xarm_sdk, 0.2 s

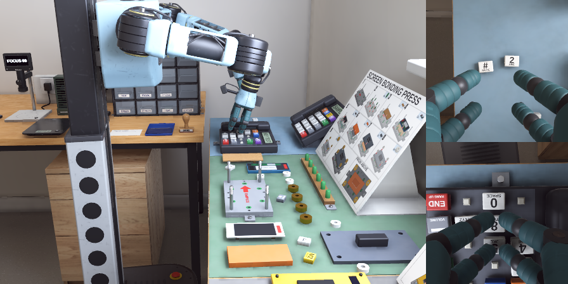R 363 52 61, -30 4 -95, 13 99 0, 3, tips 19 -10 131, 19 9 131, -19 9 131, -19 -9 131. L 460 299 110, 30 -4 -95, -13 -99 0, 30, tips 19 23 131, 19 -23 131, -19 -24 131, -19 23 131. Base. Camera 110 -1344 501, 12 94 -33, 99 -13 -2
right.set_servo_cartesian([363.1, 52.1, 61.3, -179.9, -17.9, 172.4])
right.set_gripper_position(20)
right.move_thumb(18.6, -9.6, 131.0)
right.move_index(18.6, 9.2, 131.0)
right.move_middle(-18.6, 9.5, 131.0)
right.move_ring(-18.6, -9.3, 131.3)
left.set_servo_cartesian([459.7, 299.0, 109.8, -180.0, -17.8, -7.2])
left.set_gripper_position(231)
left.move_thumb(18.6, 23.3, 131.2)
left.move_index(18.6, -23.3, 131.2)
left.move_middle(-18.6, -23.6, 131.0)
left.move_ring(-18.6, 23.3, 130.8)
base.move(0.0, 0.0, 0.0)

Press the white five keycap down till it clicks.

right.set_servo_cartesian([366.0, 78.8, 65.5, -180.0, -18.2, 172.5])
right.set_gripper_position(22)
right.move_thumb(18.6, -9.4, 130.2)
right.move_index(18.6, 8.9, 131.2)
right.move_middle(-18.6, 9.3, 131.4)
right.move_ring(-18.6, -9.8, 131.4)
left.set_servo_cartesian([460.0, 298.9, 110.2, -179.9, -17.9, -7.2])
left.set_gripper_position(234)
left.move_thumb(18.6, 22.6, 131.2)
left.move_index(18.6, -23.6, 131.2)
left.move_middle(-18.6, -23.7, 130.9)
left.move_ring(-18.6, 23.5, 130.6)
base.move(0.1, 0.0, 0.0)
